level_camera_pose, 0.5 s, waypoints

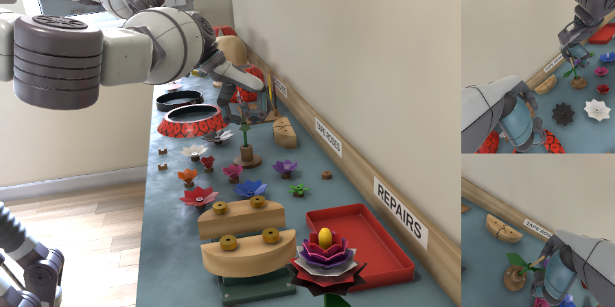R -2 386 1060, -6 100 -3, 100 6 0, 9, tips 24 37 133, 26 80 135, 9 54 93. L -137 308 1291, -1 100 0, -100 -1 10, 10, tips 24 -36 133, 26 -80 135, 9 -54 93. Base. Camera 503, -4 40 92, 99 10 0
R500597515494600497600506500009t500500500i500500500m500500500 L466577573499600500400499510010t500500500i500500500m500500500 B500500500

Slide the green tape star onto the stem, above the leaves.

R507595499497600495598504520013t500496500i499503500 L466577573499600500400499510011i499500500
